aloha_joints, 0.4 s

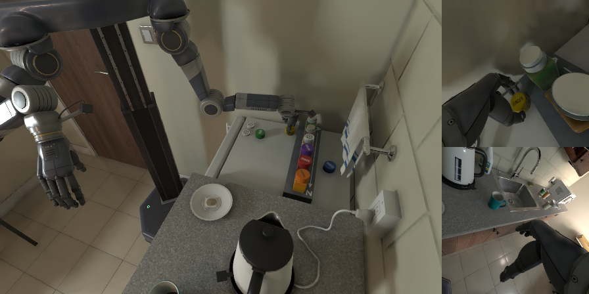R joints 52 63 -78 127 40 -97 58, 425 -158 302, 0 0 -100, 100 0 0, 96, tips 15 -12 123, 21 106 124, 4 106 125, -13 107 122, -28 104 102. L joints 70 24 -7 63 -33 -76 76, 183 667 31, 0 0 -100, 69 -72 0, 47, tips 15 -15 124, 24 -78 125, 6 -78 125, -10 -40 66, -22 -40 59. Torso joints 749. Base. Camera 910 113 791, -68 18 -71, 32 94 -7
[1.217, 0.414, -0.125, 1.103, -0.573, -1.325, 1.326, 0.49, 0.015, -0.015, 0.124, 0.024, -0.078, 0.125, 0.006, -0.078, 0.125, -0.010, -0.040, 0.066, -0.022, -0.040, 0.059, 0.912, 1.104, -1.366, 2.214, 0.693, -1.700, 1.021, 1.00, 0.015, -0.012, 0.123, 0.021, 0.106, 0.124, 0.004, 0.106, 0.125, -0.013, 0.107, 0.122, -0.028, 0.104, 0.102, 0.749, 0.000, 0.000, 0.000]

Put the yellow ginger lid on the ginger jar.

[1.217, 0.410, -0.125, 1.083, -0.579, -1.299, 1.344, 0.29, 0.015, -0.018, 0.124, 0.024, -0.072, 0.125, 0.006, -0.071, 0.125, -0.010, -0.040, 0.065, -0.021, -0.040, 0.059, 0.911, 1.104, -1.366, 2.214, 0.692, -1.701, 1.021, 1.00, 0.015, -0.012, 0.123, 0.021, 0.106, 0.124, 0.004, 0.106, 0.125, -0.013, 0.107, 0.122, -0.028, 0.104, 0.102, 0.749, 0.000, 0.000, 0.000]
